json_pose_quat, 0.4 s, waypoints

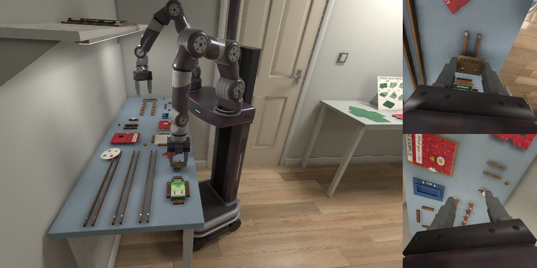R 321 -287 211, 0 0 -100, 99 10 0, 61. L 327 223 35, 0 0 -100, -92 39 0, 51. Base. Camera 630 891 586, -46 -75 -48, -87 50 6
{"right": {"position": [0.321, -0.287, 0.211], "rotation": [0.001, -0.670, -0.743, -0.001], "gripper": 0.061}, "left": {"position": [0.327, 0.223, 0.035], "rotation": [0.003, -0.552, 0.834, 0.000], "gripper": 0.051}, "base": [0.000, 0.000, 0.000]}

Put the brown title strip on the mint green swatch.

{"right": {"position": [0.320, -0.287, 0.211]}, "left": {"position": [0.353, 0.280, 0.072], "rotation": [0.002, -0.552, 0.834, 0.000], "gripper": 0.044}}
